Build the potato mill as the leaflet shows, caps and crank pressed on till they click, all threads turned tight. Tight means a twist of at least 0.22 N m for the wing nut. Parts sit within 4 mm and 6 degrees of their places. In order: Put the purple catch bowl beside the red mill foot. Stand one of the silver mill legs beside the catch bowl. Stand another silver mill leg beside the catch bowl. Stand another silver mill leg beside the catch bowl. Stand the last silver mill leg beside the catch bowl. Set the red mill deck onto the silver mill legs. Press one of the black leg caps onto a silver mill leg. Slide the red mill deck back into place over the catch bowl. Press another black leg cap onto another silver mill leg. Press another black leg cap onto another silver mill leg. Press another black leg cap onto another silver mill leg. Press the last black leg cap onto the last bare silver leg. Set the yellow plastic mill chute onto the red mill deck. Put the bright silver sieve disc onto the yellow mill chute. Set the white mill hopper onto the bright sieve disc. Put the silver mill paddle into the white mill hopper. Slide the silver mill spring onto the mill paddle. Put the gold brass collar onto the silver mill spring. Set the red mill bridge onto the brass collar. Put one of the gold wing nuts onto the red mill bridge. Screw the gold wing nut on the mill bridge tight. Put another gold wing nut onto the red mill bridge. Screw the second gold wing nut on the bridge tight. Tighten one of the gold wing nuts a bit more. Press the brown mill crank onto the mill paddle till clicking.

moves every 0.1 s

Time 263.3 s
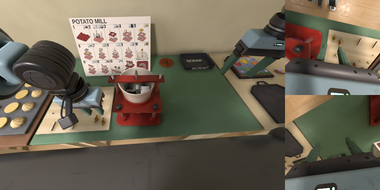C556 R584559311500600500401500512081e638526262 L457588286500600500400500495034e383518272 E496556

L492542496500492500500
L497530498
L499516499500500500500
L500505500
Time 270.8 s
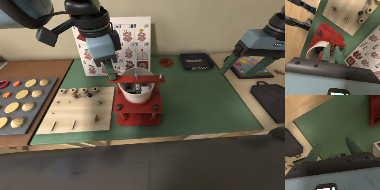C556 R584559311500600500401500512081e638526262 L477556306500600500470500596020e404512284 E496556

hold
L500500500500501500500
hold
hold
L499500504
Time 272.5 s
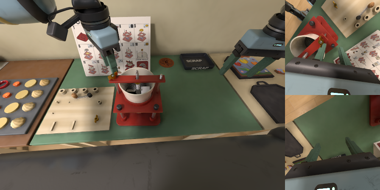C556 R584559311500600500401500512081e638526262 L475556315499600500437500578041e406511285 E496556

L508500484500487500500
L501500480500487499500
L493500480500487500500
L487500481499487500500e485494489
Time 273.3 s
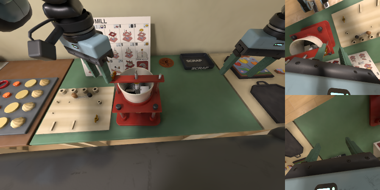C556 R584559311500600500401500512081e638526262 L469556304500600501412500547042e396508279 E496556

L491500513499487500500
L497500516500487501500
L503500516500487501500
L509500514500487500500
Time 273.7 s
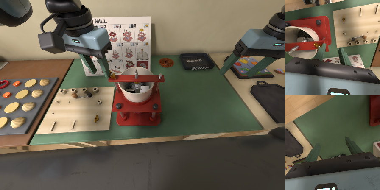C556 R584559311500600500401500512081e638526262 L467556310499600500404500529041e398508279 E496556

L513501510500487500500
L516501501500487500500
L517500493501487500500e511491502
L513500485501487500500e505490498
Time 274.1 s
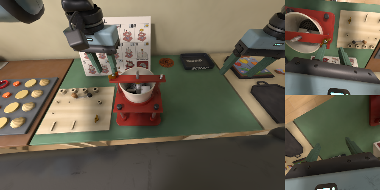C556 R584559311500600500401500512081e639526262 L473556311500600500400500509041e403506281 E496556

L508500479500488500500e500492496
L502500476500487500500
L498500476499487499500
L492500481499487500500
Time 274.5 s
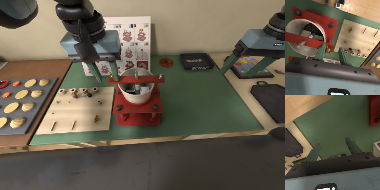C556 R584559311500600500401500512081e638526262 L474556302500600500401500489041e401503279 E496556

L486500489499488500500
L484500497499488500500
L484500503500487500500
L487500510500487500500
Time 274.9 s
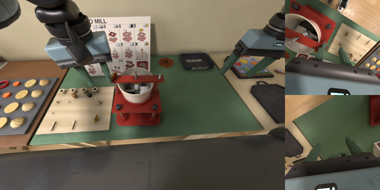C556 R584559311500600500401500512081e638526262 L468556300500600500405500470042e396503275 E496556

L492500515500487500500
L498501516500487501500
L504501515500487501500e510495504
L512500511500487500500e514493506
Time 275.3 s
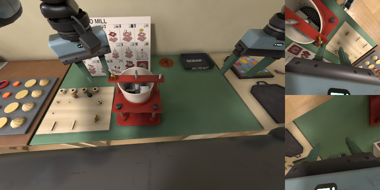C556 R584559311500600500401500512081e639526262 L467557306500600500412499452041e397503276 E496556

L518499506500486500500e516493507
L520500498501486500500
L518500490500488500500
L510500490500493499500
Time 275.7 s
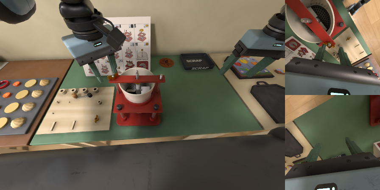C556 R584559311500600500401500512081e638526262 L474557305499600500424499435041e403500278 E496556

hold
hold
L501500499
L501498499
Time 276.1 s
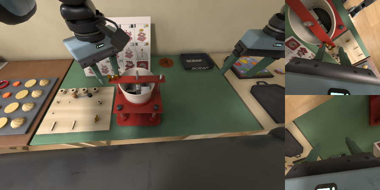C556 R584559311500600500401500512081e638526262 L475557305500600500425500434042e403500278 E496556

L501487499
L499476498500502500500
L490475494500508500500
L479484489500515500497
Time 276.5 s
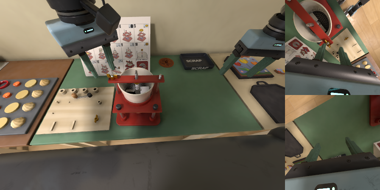C556 R584559311500600500401500512081e638526262 L472548303500600500420500440041e402498276 E496556

L472505485500520500500e473509487
L470526484500523500495e469518488
L472538484500521500500e470524490
L476542486500518500500e473527492
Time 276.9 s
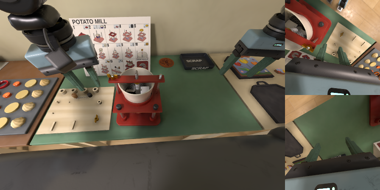C556 R584559311500600500401500512081e639526262 L460560296500600500405500468036e389505271 E496556

L478543488500516500500e477526492
L479544488500516500500e479526491
L480545489500516500500e481527491
L482545490500515500497e484527492
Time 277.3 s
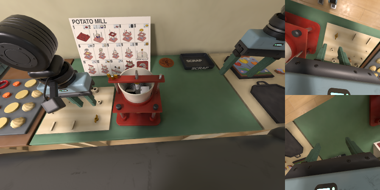C556 R584559311500600500401500512081e638526262 L451579291500600500400500493036e379516267 E496556

L486546492500511500500e489525495
L490546494500506500500e493522498
L494538497
L498526499
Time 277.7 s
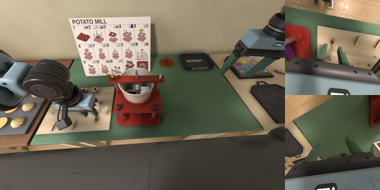C556 R584559311500600500401500512081e638526262 L447598289500600500400500501033e375527265 E496556

L500514500
hold
L500500500
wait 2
L501509499500499500500
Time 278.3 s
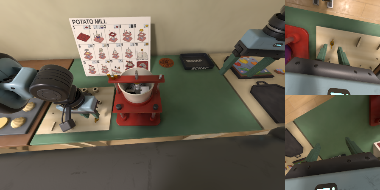C556 R584559311500600500401500512081e638526262 L447600289500600500400500501033e375529266 E496556

L502518499499498500500
L501520499
L500517500
L500510500
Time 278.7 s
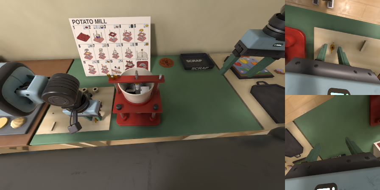C556 R584559311500600500401500512081e638526262 L448608288500600499400500499033e376533268 E496556

hold
L500500500
L500500500501500500466
hold
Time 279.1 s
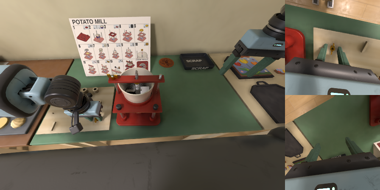C556 R584559311500600500401500512081e638526262 L448609288500600500400500499025e376533268 E496556

hold
hold
hold
hold
L500487500
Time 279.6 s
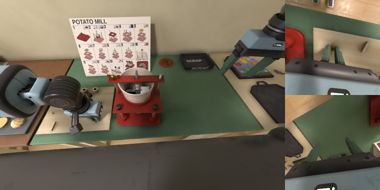C556 R584559311500600500401500512081e638526262 L448609288500600500400500499014e376533268 E496556

L502473501
Re500501500 L506461502e503477500
L510454503e507472502
L515451505499501500500
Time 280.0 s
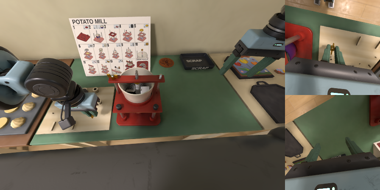C556 R584559311500600500401500512081e638526262 L450593289500600500400500499014e377524267 E496556

L520453506499502500500
L523456508500502500500
L525456509500502500500e523473512
L527457509500502500500
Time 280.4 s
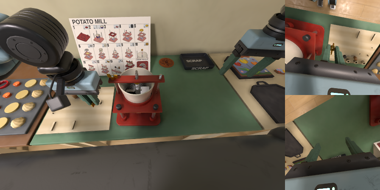C556 R584559311500600500401500512081e638526262 L460573292500600500400500502014e386513272 E496556

L528458509500502500500
L530460510500502500500
L533462512500502500500
L537468513500503500500e536480512
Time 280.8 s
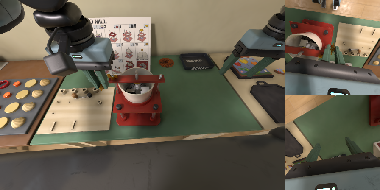C556 R584559311500600500401500512081e638526262 L473555297500600500400500505014e399504278 E496556

L540474514500503500500e541482512
L543479514500503500500e544487513
L546483515501503499500e546491513
L547487516501503499500e547494511
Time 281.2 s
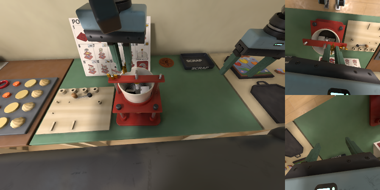C556 R584559311500600500401500512081e638526262 L492544303500600500400500510014e418497283 E496556

L547488516500504500500e549496509
L547492516500504500500e550499507
L544499515501504500500e546502504
L532513511
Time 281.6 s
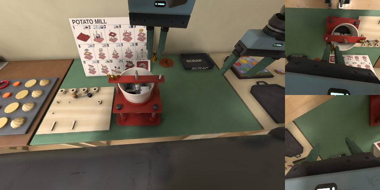C556 R584559311500600500401500512081e638526262 L512541310499600499401500516014e440497286 E496556

L519523507
L508524504
L502519501500500499500
L500510500
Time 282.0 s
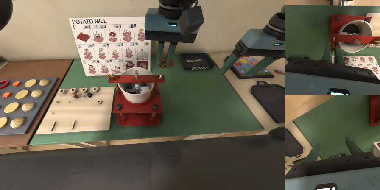C556 R584559311500600500401500512081e638526262 L518550312500600500401500516014e445501289 E496556

hold
hold
hold
hold
L498500494
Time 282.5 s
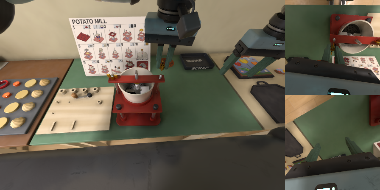C556 R584559311500600500401500512081e638526262 L517551312500600500401500516014e444502289 E496556

L497500487
L497501486
L498502489
L499501494
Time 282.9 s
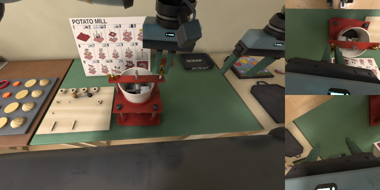C556 R584559311500600500401500512081e638526262 L516552306500600500401500516014e442501289 E496556

hold
hold
hold
L501502500
L501503501
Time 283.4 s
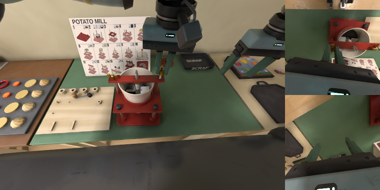C556 R584559311500600500401500512081e638526262 L517552306500600500401500516014e442501289 E496556

L501504502e501498499
L500505502
L500505501
R500500500 L500500500
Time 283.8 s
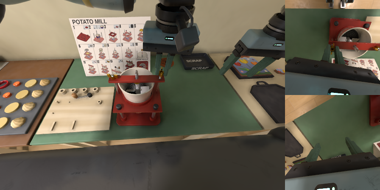C556 R584559311500600500401500512081e638526262 L517554307500600500401500516014e442501289 E496556

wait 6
L500501501
hold
L500502500
L500503500
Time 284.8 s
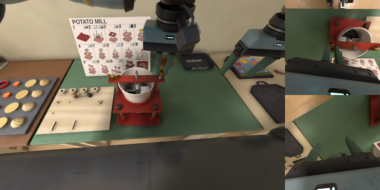C556 R584559311500600500401500512081e638526262 L517553307500600500401500516014e442501289 E496556

hold
L500502501
L500500500
hold
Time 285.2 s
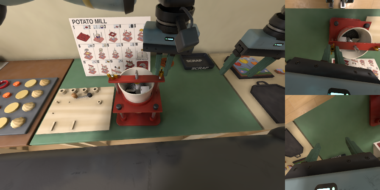C556 R584559311500600500401500512081e638526262 L517554307500600500401500516014e442501289 E496556

L500501500
L500502500
L500503500
L500503500
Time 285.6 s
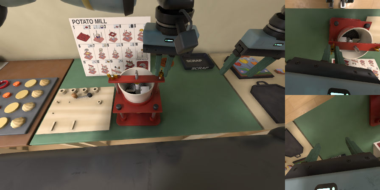C556 R584559311500600500401500512081e638526262 L517554307500600500401500516014e442502289 E496556

L500502500
L500502500
L500502500
L500502500
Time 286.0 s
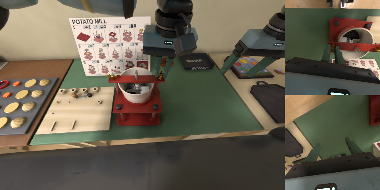C556 R584559311500600500401500512081e638526262 L517555307500600500401500516014e442502289 E496556

L500502500
L500502500
L500502500
hold
L500503501
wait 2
L500503500
L500502500
L500502500500500501500
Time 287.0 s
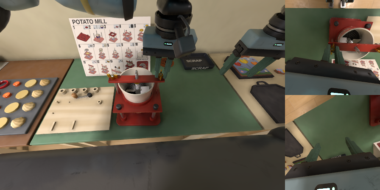C556 R584559311500600500401500512081e638526262 L517556307500600500401500516014e442502289 E496556

L500500500500500500500
hold
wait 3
L500501500500523500500
L500501500500546499500e500510505
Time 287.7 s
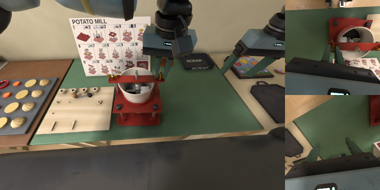C556 R584559311500600500401500512081e638526262 L517556307500600500404500529014e442504290 E496556

L500501501500555499500
L501501500501556499500
L501501500500556499500e499513505
L500501500500551499527
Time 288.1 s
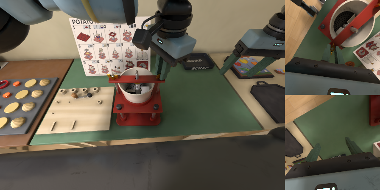C556 R584559311500600500401500512081e638526262 L517556307500600500458500591014e442509292 E496556

L500501500500532500500
L500501500500511500500
hold
hold
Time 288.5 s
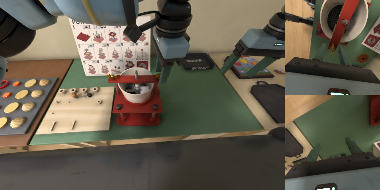C556 R584559311500600500401500512081e638526262 L517556307500600500485500599041e442511293 E496556

hold
L501499496
L503499492500499500500
L510500494500495500500
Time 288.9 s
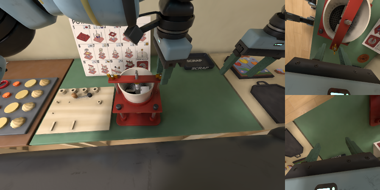C556 R584559311500600500401500512081e638526262 L518556305500600500483500599041e442511293 E496556

L517500497500489500500
L518500494500487500500
L513500488500487500500
L505501485500487500500e502493497
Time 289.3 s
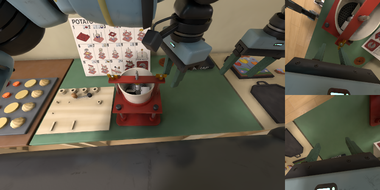C556 R584559311500600500401500512081e638526262 L524556301500600501465500593042e448509292 E496556

L498500483499487500500e497491497
L492500485499487500500
L486500489499487501500
L483500497500487500500
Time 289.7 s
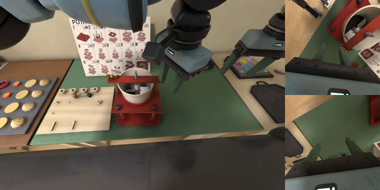C556 R584559311500600500401500512081e638526262 L520556296500600500447500585041e444507291 E496556

L483500503500487500500
L487500510500487500500
L493500516499487501500
L501500519499487501500
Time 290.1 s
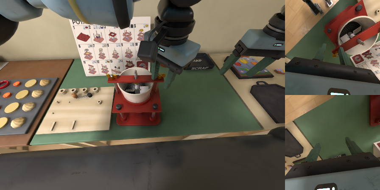C556 R584559311500600500401500512081e638526262 L516556301500600499432500573041e440506291 E496556

L509501520500487500500
L514501519501487500500
L517500517501487500500
L519500508500487500500
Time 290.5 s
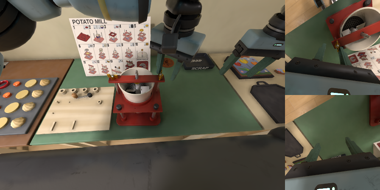C556 R584559311500600500401500512081e638526262 L522556308500600500418500557042e446507291 E496556

L519500498500487500500e518496496
L514500491501487500500e512493495
L510500486500487499500e505493496
L503500483500488499500
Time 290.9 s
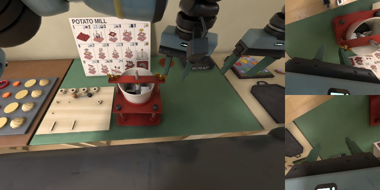C556 R584559311500600500401500512081e638526262 L527556304500600500408500540042e452504289 E496556

L496500483500488500500
L490500487499487500500
L486500492499486500500
L484500500500487500500
